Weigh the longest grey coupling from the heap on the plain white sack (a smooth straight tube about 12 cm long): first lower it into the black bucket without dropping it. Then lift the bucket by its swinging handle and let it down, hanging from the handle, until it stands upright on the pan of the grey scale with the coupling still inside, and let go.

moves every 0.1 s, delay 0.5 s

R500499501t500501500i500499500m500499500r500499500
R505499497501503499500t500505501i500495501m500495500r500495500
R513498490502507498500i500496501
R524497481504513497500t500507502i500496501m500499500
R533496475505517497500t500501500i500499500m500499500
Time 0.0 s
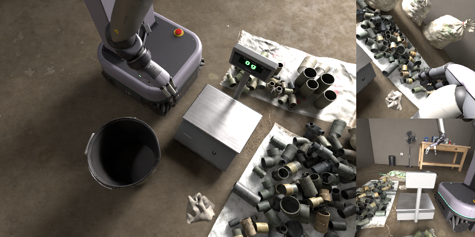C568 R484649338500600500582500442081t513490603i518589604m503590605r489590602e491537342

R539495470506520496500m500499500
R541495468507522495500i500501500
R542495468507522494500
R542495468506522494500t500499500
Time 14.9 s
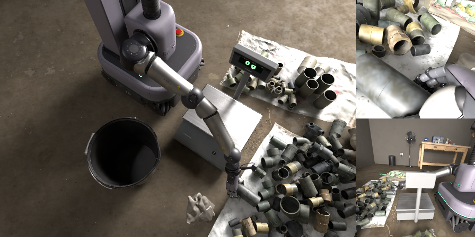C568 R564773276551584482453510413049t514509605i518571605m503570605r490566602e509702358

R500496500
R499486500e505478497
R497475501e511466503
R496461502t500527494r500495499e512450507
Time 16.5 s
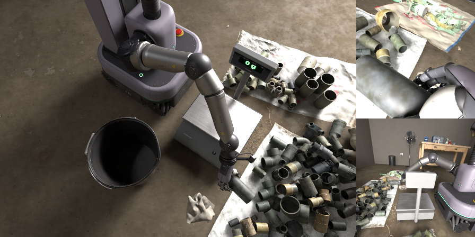C568 R546736282547586479438515423049t514509605i518571605m503570605r489566602e511653365

R452455514506517499500
R451456514506517499500t499527495m501491499
R450456515506518499500
R450458516507518499500
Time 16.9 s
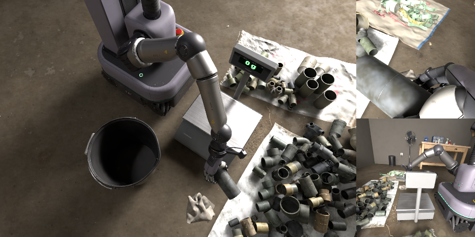C568 R531720287543587477425520437049t514509605i518571605m503570605r489566602e504638371

R449460516506518498500
R447463516506518497500
R444467517506518497500
R442473518506519497500
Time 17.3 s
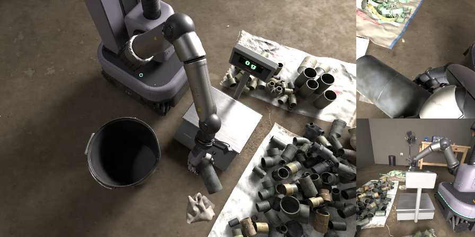C568 R515706292539589474414524454049t513509605i518571605m504570605r489566602e495627377

R440479519506519497500
R438486519505518496500
R437492519505518496500
R437497519505517496500
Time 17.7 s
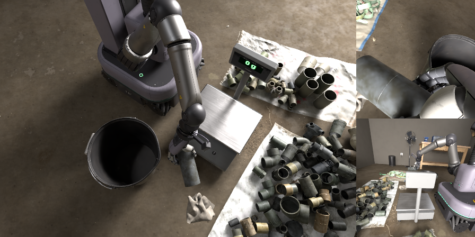C568 R494692298536589473407530477049t512509605i518570605m504570605r489566602e485619384

R437499520505517496500e487495506
R437501520504517496500e497498504
R439501520504517496500e507502500
R446501517503514497500e511504495
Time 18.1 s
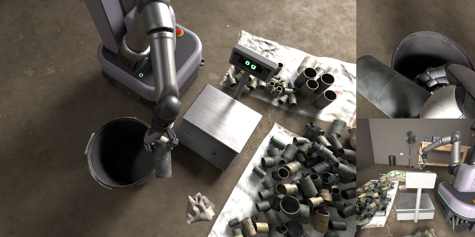C568 R476688303534589471406535497049t512509605i518570605m504570605r489566602e477615388

R457500514503511498500t501527494e512505492
R474499508502507499500
R488499504
hold
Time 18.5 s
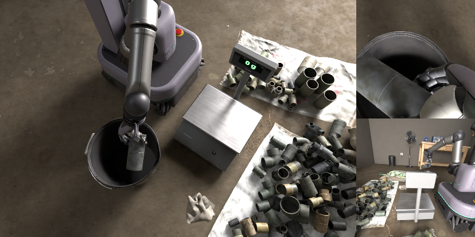C568 R454688310533589469410540517049t512509605i518570605m504570605r489566602e474614390

R499499501
hold
hold
R500507500t501523496i499488499m500492499r501496499e507503496
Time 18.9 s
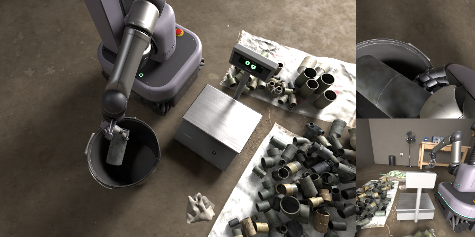C568 R443688313532589468413541527049t513509604i518570605m504570605r489566602e477615388

R500519500t501520497i499490499m500493499e512506489
R500536500t501518498i499491500m500494499r500497500
R500549500t500516498
R500558500t500515498i500492499
R500562500i500492499m500495499
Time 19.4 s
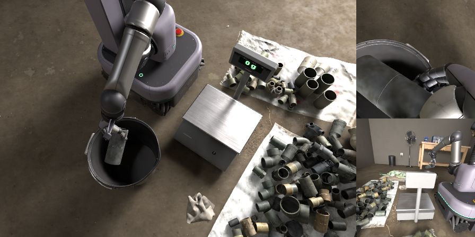C568 R443689313532589468413541527049t513509604i518571605m504570605r490566602e477615387

R500563500t500514499
R500563500i500493500
R500563500t499513499
R500563500
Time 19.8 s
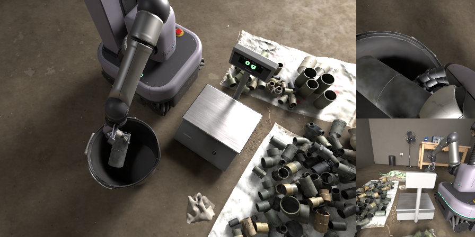C568 R443704313532589469413541527049t513508604i517571606m503570605r489566602e480617379

R500562501
R500562501
R500558501
R500553501
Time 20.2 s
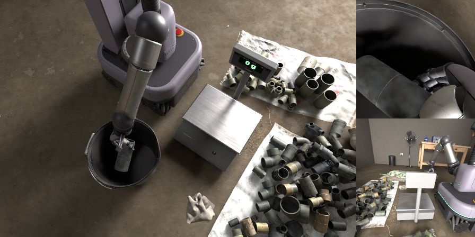C568 R443726312532589469413541527050t514508604i517571605m503570605r489566602e478622364

R500544500
R500535501
R500527500
R500521500
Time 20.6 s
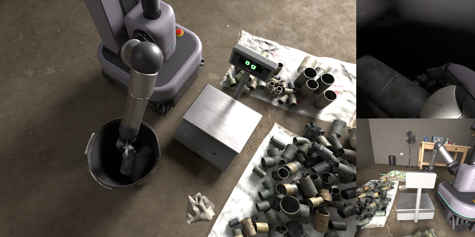C568 R443747313532589469413541527050t513508604i517571605m503570605r489566602e473632346

R499518500
R499517501
R500517500
R500517500
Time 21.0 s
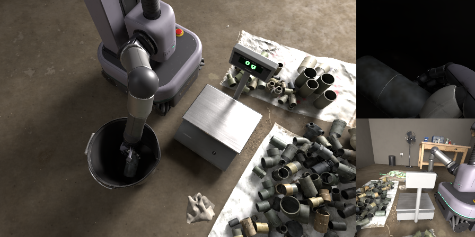C568 R443762313532589469413541527050t513508604i517571605m503570605r489566602e470642337

R500516500
R500513500
R500509500
hold
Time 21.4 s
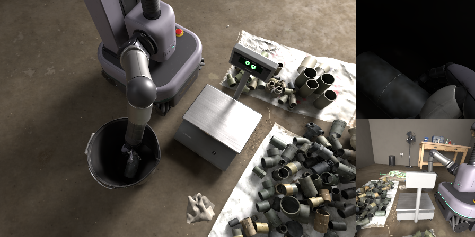C568 R443767313532589468413541527050t512508604i517571605m503570605r489567603e469648333

hold
Ri500495500m500497500
hold
hold
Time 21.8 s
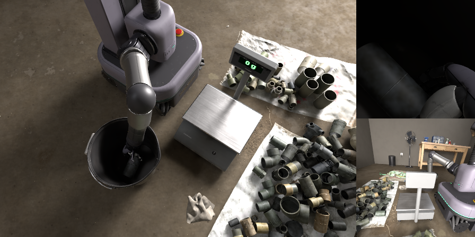C568 R443772313532589468413541527050t512507604i517570605m503569605r489567603e468652331

hold
hold
R500500500t502514499
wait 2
Rt502513499r501497499
Rt501506500i500497500m500498500r500498500
R500500500t499500500i500501500m500501500r499500500
Rt499498500i500502500m500502500r500502500
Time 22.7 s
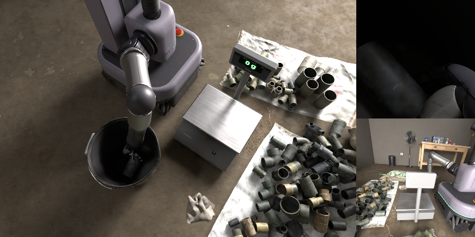C568 R443773312532589468413541527050t513507604i518571605m503570606r489567603e468653330

Rt500498500i500503500m500503500r500503500
Rt500497500i500504500m500504500r500504500
Rt500493500i500508500m500509500r500512500
hold
Rr500507499
Ri500501500
hold
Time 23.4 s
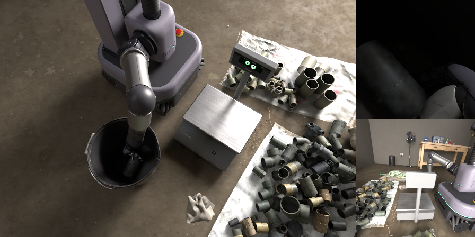C568 R443773312532589468413541527055t512505604i518573605m503572606r489570603e468653330

Ri500499500
hold
hold
hold
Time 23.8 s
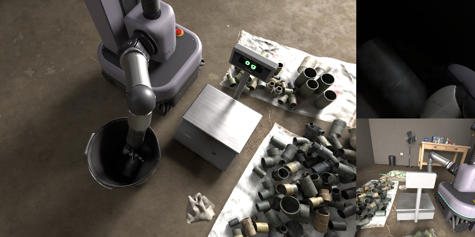C568 R443773312532589468413541527069t512498604i518581605m503580606r489580602e468653330

R500497500
R500493500e501494500
R500487500e501488500
R500481501e501482499
R500476500e500477499
R500471500e500472500
R500467500e500468502
R500467500e501468503
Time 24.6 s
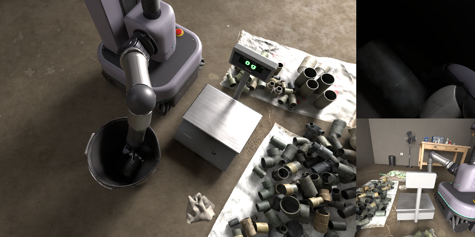C568 R443771312532589468413541527069t512498604i518580605m503580606r489581602e468651330

R500471500e501472502
R500475500e500476500
R500475500e500476500
R500475500e500476500
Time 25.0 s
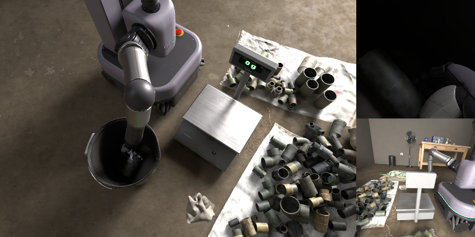C568 R443762312532589468413541527069t512498604i518580605m503580606r489581602e468642331

R500475500e500476500
R500475501e500476500
R500475501e500476500
R500475500e500476500
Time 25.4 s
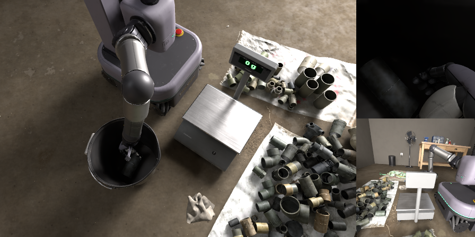C568 R443753312532589468413541527069t512498604i518580605m503580606r489581602e468633331

R500475500e500476500
R501477500e500477499
R501475500e500476499
R500473500e500474499
